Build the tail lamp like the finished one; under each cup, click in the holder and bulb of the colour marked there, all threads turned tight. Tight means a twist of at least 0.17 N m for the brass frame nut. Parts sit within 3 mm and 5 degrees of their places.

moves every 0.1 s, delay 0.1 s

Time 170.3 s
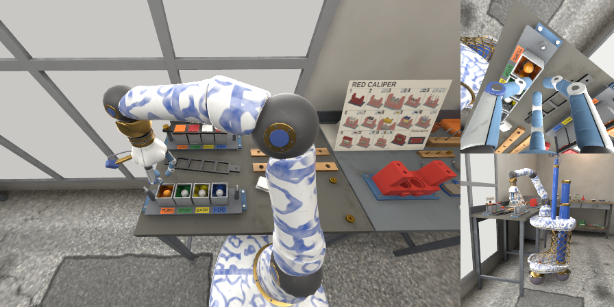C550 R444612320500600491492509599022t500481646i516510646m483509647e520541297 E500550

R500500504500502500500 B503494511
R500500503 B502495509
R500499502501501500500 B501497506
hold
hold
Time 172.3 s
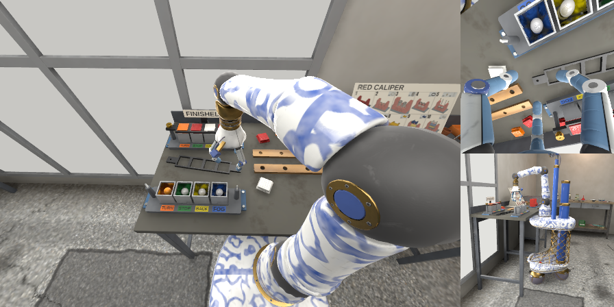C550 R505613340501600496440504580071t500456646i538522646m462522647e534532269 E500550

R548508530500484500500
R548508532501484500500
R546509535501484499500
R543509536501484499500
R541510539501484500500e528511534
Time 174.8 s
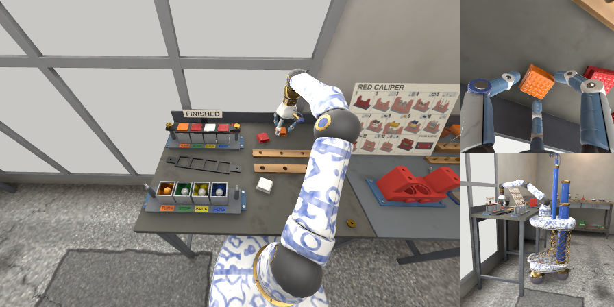C550 R564638406500600500400500509063t500460646i534520646m466519647e564568325 E500550

Rt500505500i496498500m505498500
Rt500505500i496498500m505497500
Rt500505500i496498500m505497500
Rt500505500i501500500m501500500
R499499499t500505500
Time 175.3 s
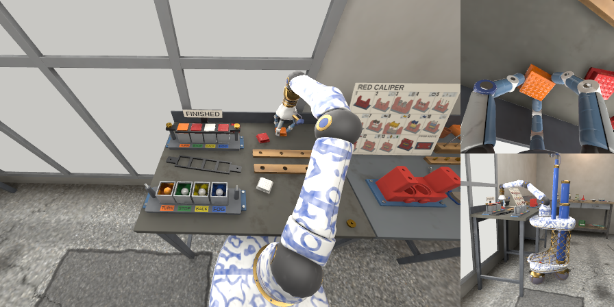C550 R564639406500600501400500508051t500468646i531518647m471516647e565568325 E500550

R499493499t500502499i496498499m505498498
R497486498t500506498i489494497m511493496
R489481492t500510496i483491494m517490493
R480479485t500511496i481490494m519490493
R470478477
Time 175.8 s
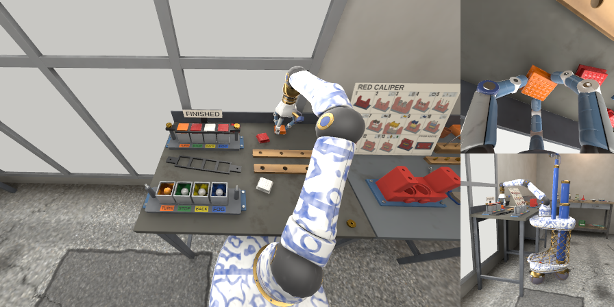C550 R560634404500600501400500508043t500474645i530515646m473513646e564565323 E500550

R463480472
R459482468i483493494
R458484467499499501500
R457486467
R457487467e487480476
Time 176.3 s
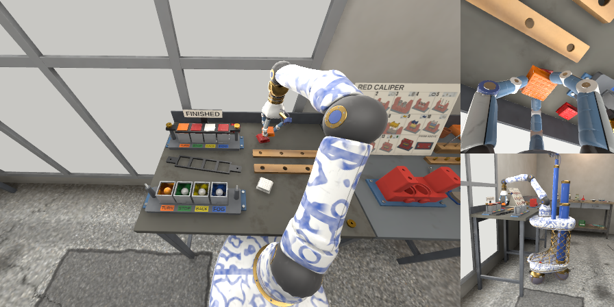C550 R541624389500600501400500507043t500474645i530515646m473513646e557550311 E500550

R456488467
R456489467
R455490467499499501500
R456490467
R456491466
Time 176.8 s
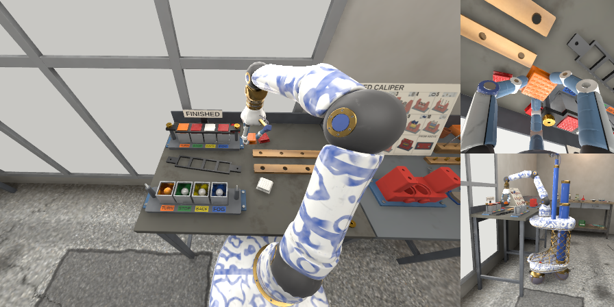C550 R518619371500600501400500506043t500474645i530515646m473513646e548541298 E500550

R456491466
R455492467499499501500
R456493467
R456493467
R456493467500499500500
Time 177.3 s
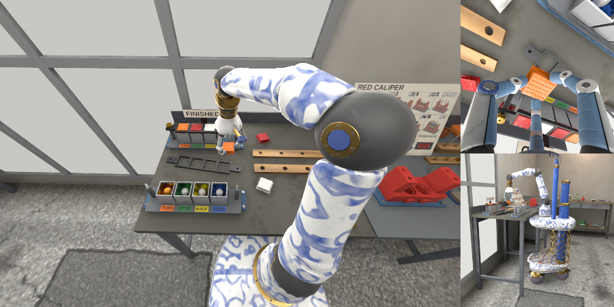C550 R493614352500600500400500505043t500474645i530515646m473513646e538535286 E500550

R455494467
R456495467
R456496467
R455497467500499501500
R455498467
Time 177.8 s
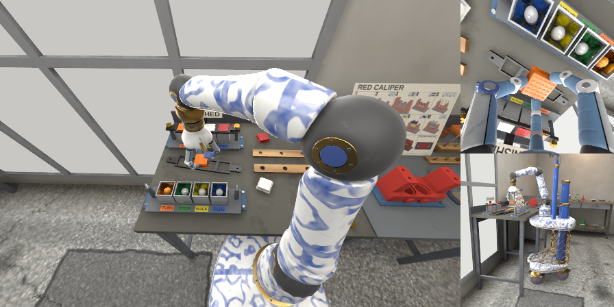C550 R472612336500600500400500505043t500474645i530515646m473513646e533534284 E500550

R456499467499499501500
R458500468
R461502471
R468505476500499501500
R476507482
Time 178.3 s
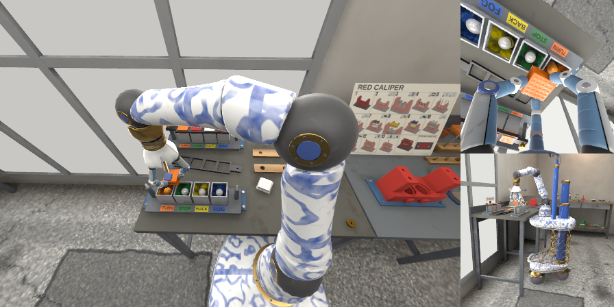C550 R450612319500600499400500503043t500474645i530515646m473513646e526537289 E500550

R485510489
R493511495
R498508499
hold
R500500500
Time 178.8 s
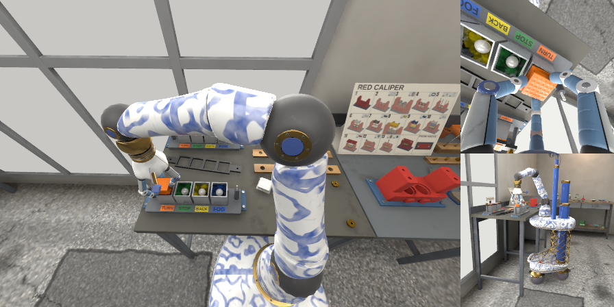C550 R445617315499600499400499503043t500474645i530515646m473513646e521539292 E500550

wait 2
R502502501500499504500e508498499
R504504501500499506500
R504505501500499505500
R501505500
R500506500
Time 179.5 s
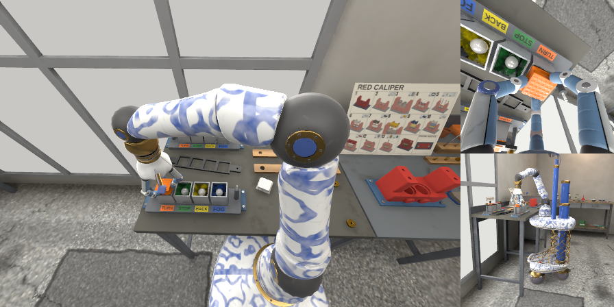C550 R445618316493600500400493502043t500474645i530515646m473513646e525537291 E500550

R501505500
hold
R500501500
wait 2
Rt500504499i491497498m509496498
Rt500501500i500500501m501500500
Rt500499500i501500500m499501500
Rt500498500i501501500m499501500
Rt500498500i502501500m499501500
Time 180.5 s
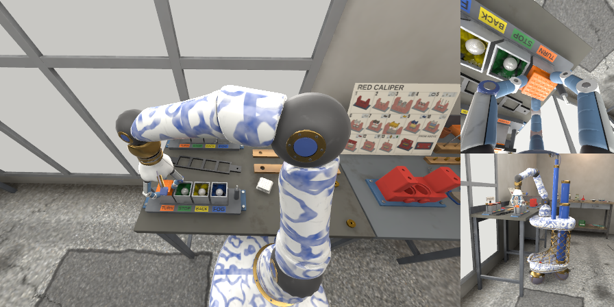C550 R445620316493600499400493501046t500473645i531515646m472513646e525538291 E500550

R500499500t500497500i502501500m498501500
R500493500t500489501i507505500m492506501
R501486500t500486501i508507500m490508500
R506484502500499500500i506506500m492507500
R513485506i501503500m496504500
R525489511500498499500t500497500
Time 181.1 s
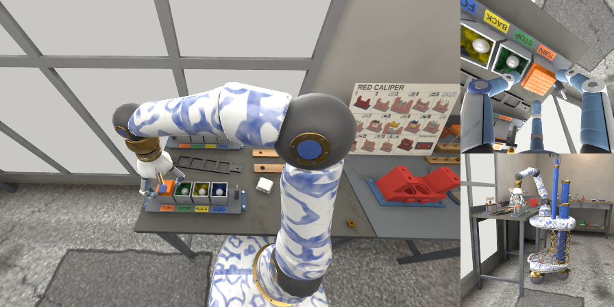C550 R446616316493600500400493501069t500459646i539521646m463520646e526537289 E500550

R536492515500498499500
R544494520500497499500
R548496524500497499500
R550499526500497498500
R550501527500497498500
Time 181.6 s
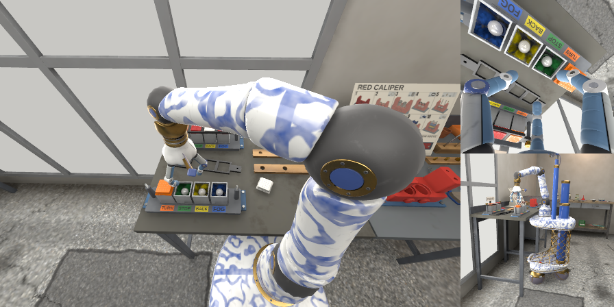C550 R465612325493600499400493497072t500456646i538522646m462522646e532533276 E500550

R548502528500497498500
R547503530500497498500
R546505532500497499500
R545505533500496499500
R544506534500496498500
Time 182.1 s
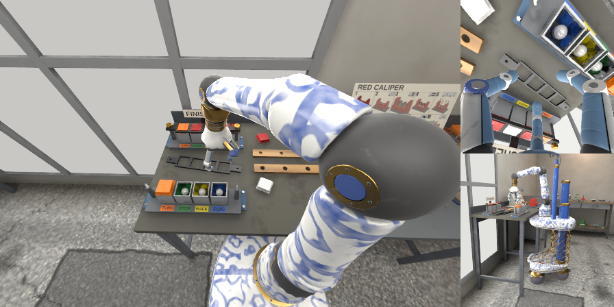C550 R490613340495600499401495491072t500456646i538522646m462522646e535532273 E500550

R542507535501497498500
R541508537501497498500
R540508538501497498500
R538509539501497499500e522512532
R537510540501497499500
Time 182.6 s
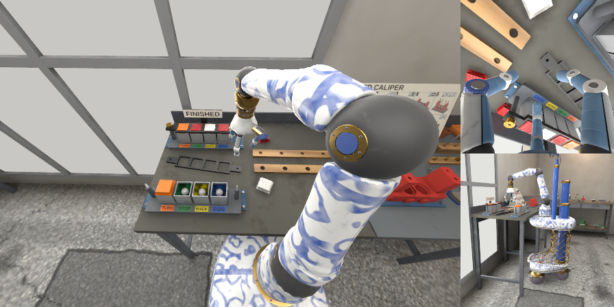C550 R512617359497600499401497485072t500456646i538522646m462522646e543535286 E500550

R536512541501497499500
R533514542501497498500
R531515542501497498500
R529517541501497498500
R524518536501497499500
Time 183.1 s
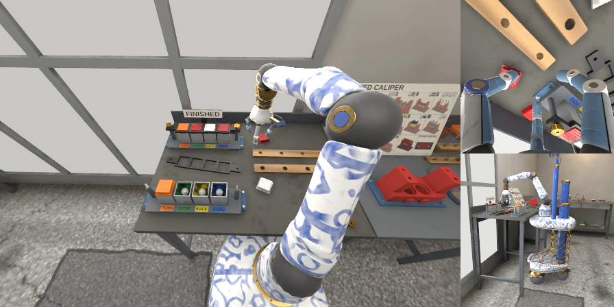C550 R532624382499600499402498479072t500456646i538522646m462522646e555547308 E500550

R518518529501498499500
R512517520
R506515512
R501509505
hold
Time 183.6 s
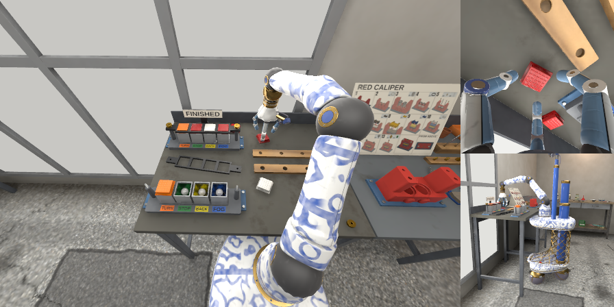C550 R539632394499600499403499476072t500456646i538522646m462522646e557555316 E500550

hold
R500500500
hold
R500500500500499500500
R500504500t500505500i496497500m504498500
R500511501500499500500
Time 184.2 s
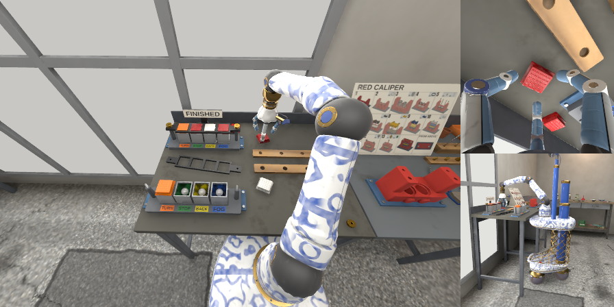C550 R539633394500600500403500476072t500456646i538522646m462522646e557555316 E500550

R500515501i496497500m504498500
R500513500t500504500i496498500m504498500
R500509500t500504500i496498500m504498500
R500505500t500504500i496498500m504498500
Rt500504500i496498500m504498500
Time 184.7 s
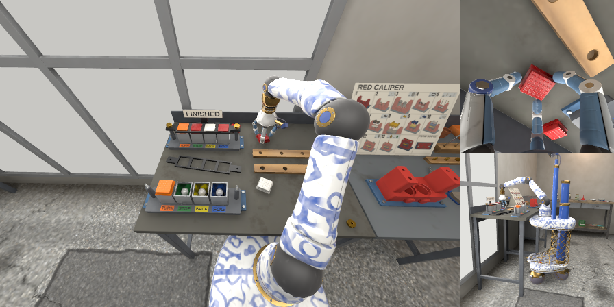C550 R539639394500600500403500475058t500463646i532518647m468519647e558556318 E500550

R500500500500499500500t500504500i496498500m504498500
Rt500504500i496498500m504498500
R500500500500500500500t500504500i499500500m505497500
Rt500504501m501500500
Rt500501500i496498499m503498499
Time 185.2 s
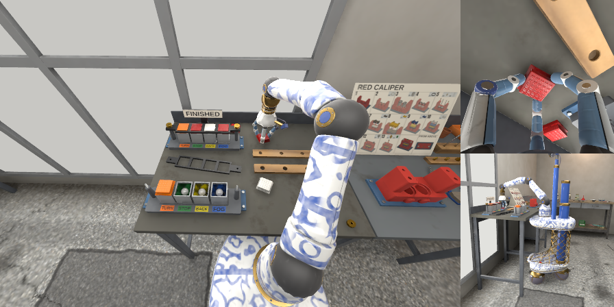C550 R539640394499600500403499475051t500469647i530517647m470517647e558556318 E500550

R500496499t500506498i489494497m510495497
R499487499t500511496i483490494m517491494
R496476496t500512495i481490493m519490493
R490467490500501500500
R481464482500502500500
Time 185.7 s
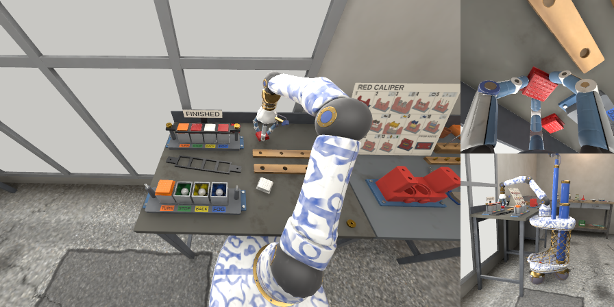C550 R538633393500600500403500475043t500476644i530513647m471513647e557555316 E500550

R473466474500503500500
R468470468500503501500t500504499i483495494m517495494
R466474465500503501500
R464478463499504500500
R462481462499504500500
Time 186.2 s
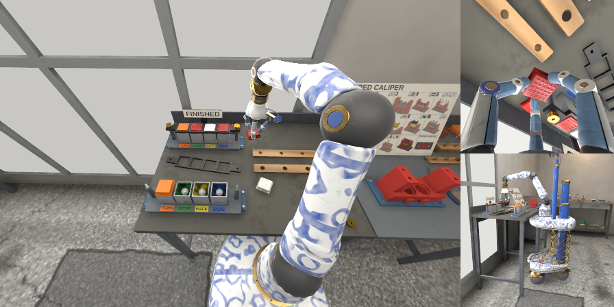C550 R523617378499600501402499480040t500477644i528512646m472512646e550543303 E500550

R461484462499504500500
R461486462499504501500
R461489462499504501500
R460490461499504501500
R460492460499504500500
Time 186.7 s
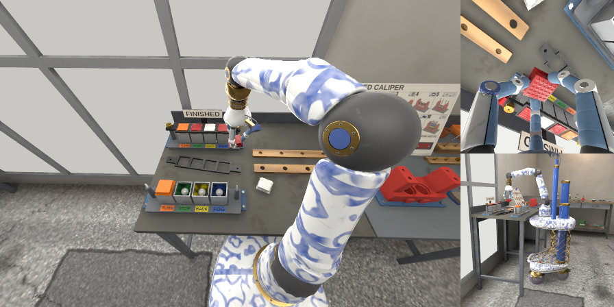C550 R503610358499600500401499487040t500477644i528512646m472512646e541536288 E500550

R460494460499504500500
R461495461500504500500
R460496461500504501500
R460498461499504501500m516494494
R460501461499504501500i484494494
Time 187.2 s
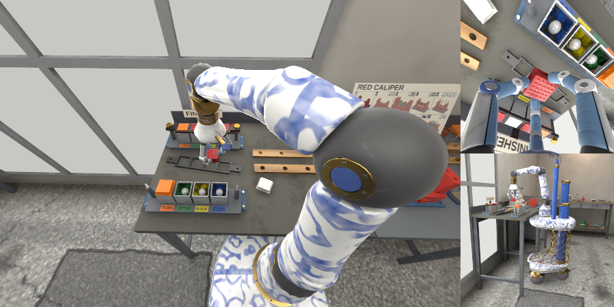C550 R482607337500600500400500495040t500477644i528512646m472512646e534532276 E500550

R461504463499503501500
R462506463499503501500t500505498
R467510468500503500500m516495494
R474514474500503500500
R482516483
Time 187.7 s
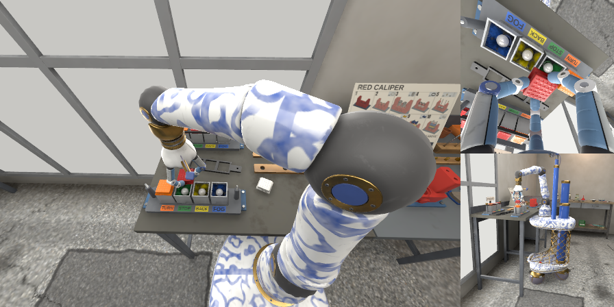C550 R463611318500600500400500501040t500477644i528512646m472511646e531532274 E500550

R491517491
R497513497
R499506499
hold
hold
